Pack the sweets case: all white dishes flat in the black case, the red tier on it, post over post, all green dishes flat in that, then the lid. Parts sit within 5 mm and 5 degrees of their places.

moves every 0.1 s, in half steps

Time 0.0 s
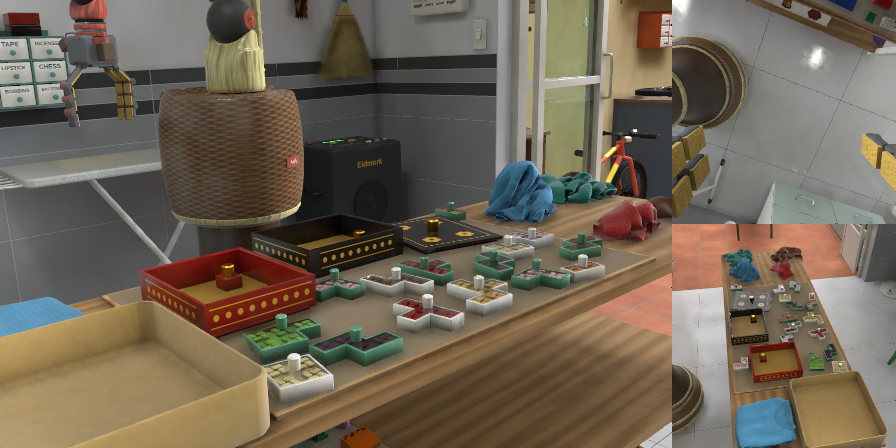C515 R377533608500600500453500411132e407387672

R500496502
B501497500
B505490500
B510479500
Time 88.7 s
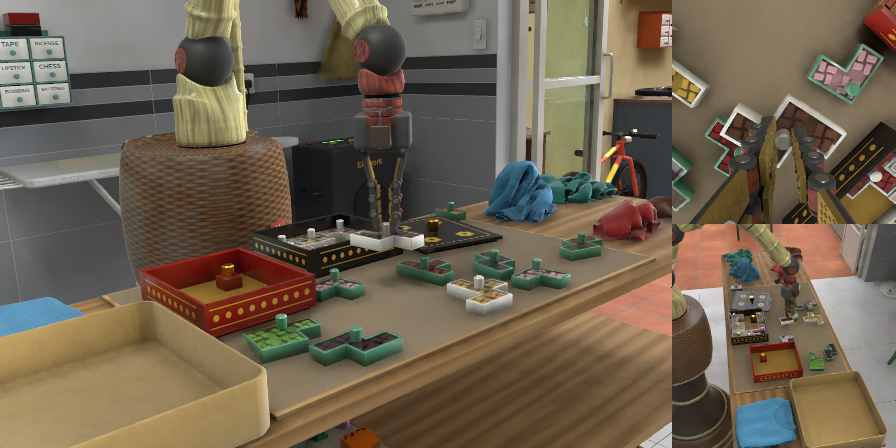C515 R519571531501600500401501517014e471426587

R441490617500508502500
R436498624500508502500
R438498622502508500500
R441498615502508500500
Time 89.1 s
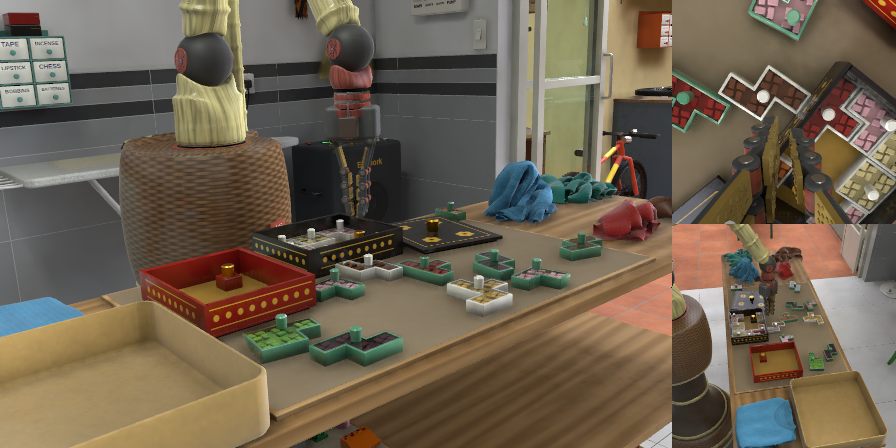C515 R506570555500600499403501522006e464417601

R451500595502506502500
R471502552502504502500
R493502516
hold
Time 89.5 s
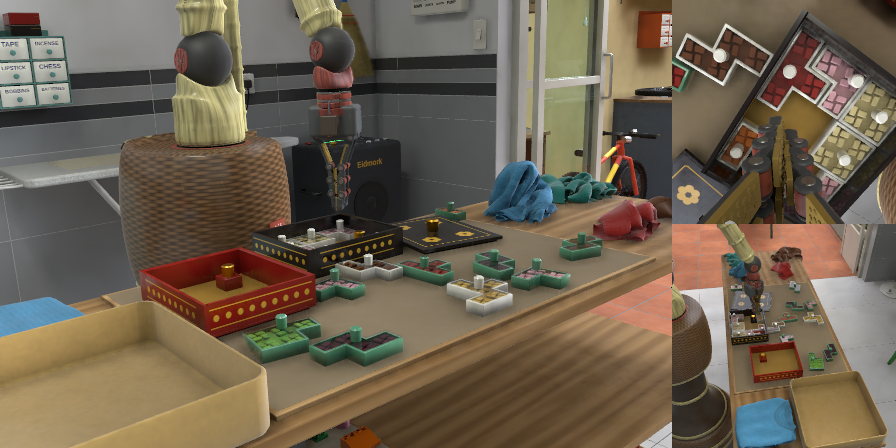C515 R500571568500600499403501525000e460414607

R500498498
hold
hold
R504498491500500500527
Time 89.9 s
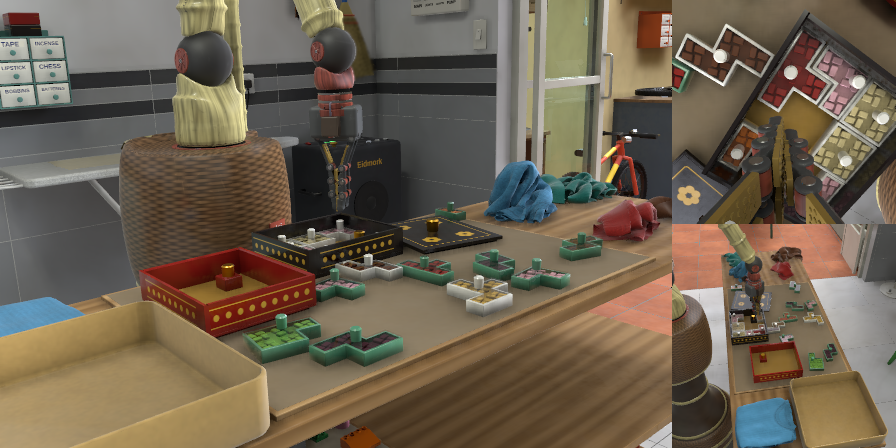C515 R500571567500600500403500525000e460414607

R512500475
R525512448
R537524426
R541538415
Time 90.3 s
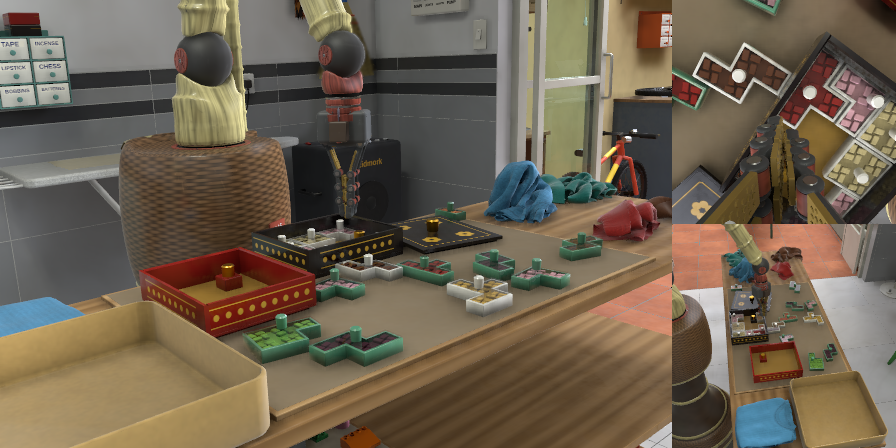C515 R505573558500600500403500525003e465418600

R539544417
R529534439500500498500
R517516462
R505500485
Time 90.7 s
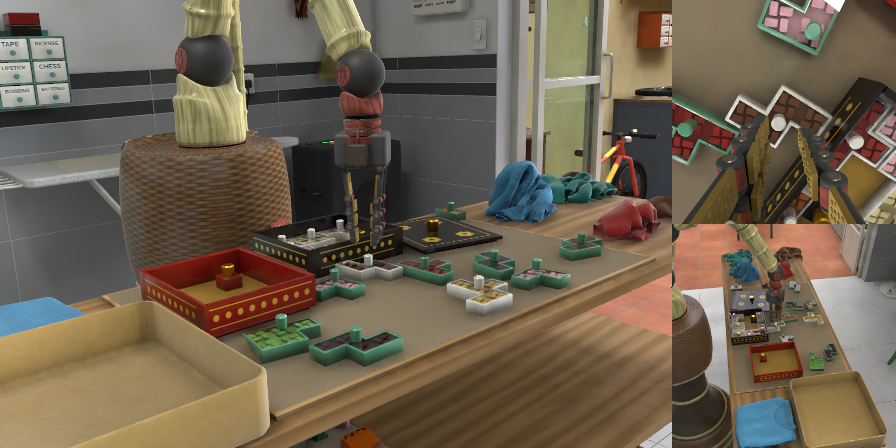C515 R512581544500600502403499525027e471427589

hold
hold
hold
hold
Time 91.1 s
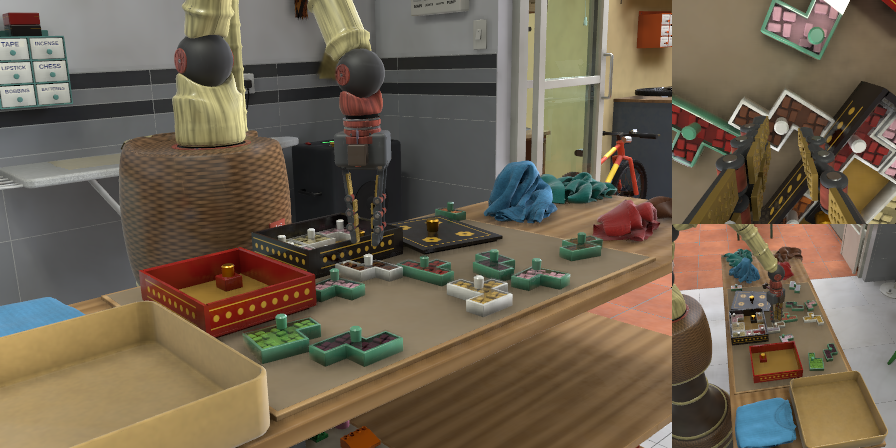C515 R512581544500600501403500525027e471427589

hold
R498498500
hold
hold
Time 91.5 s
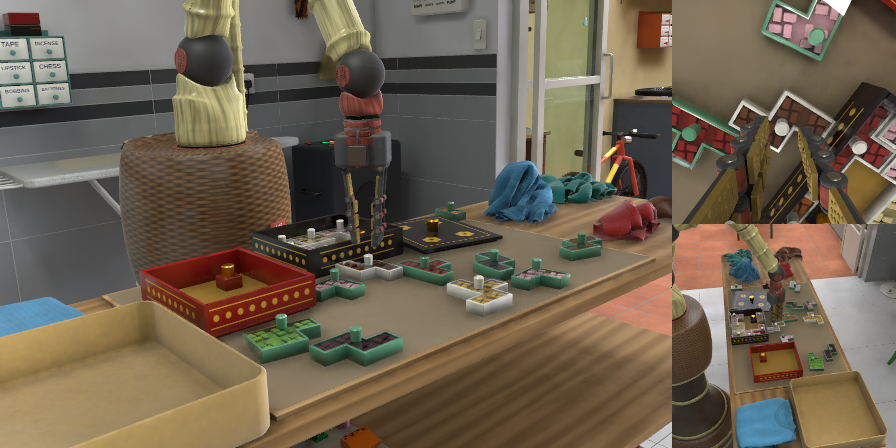C515 R512581543500600501403500525027e471427589

hold
R500506502
R502516502
R501524504498498500500
R500526502
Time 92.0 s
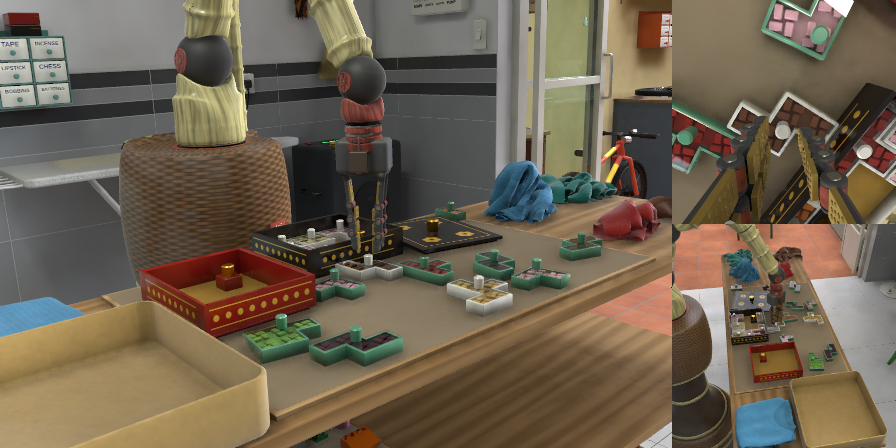C515 R512584544500600501403500525027e472429588

R500526502
R498522502
R498514502
R498506502
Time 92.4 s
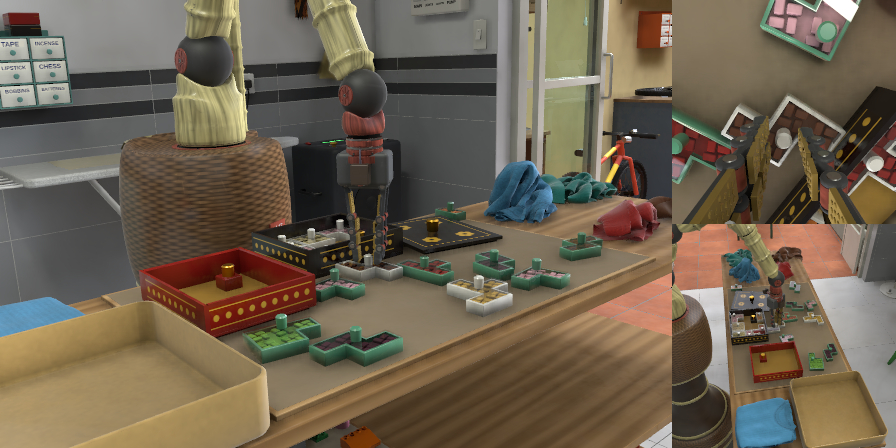C515 R512589544500600500403500524027e474433586

hold
hold
R498496500500500500473
hold
hold
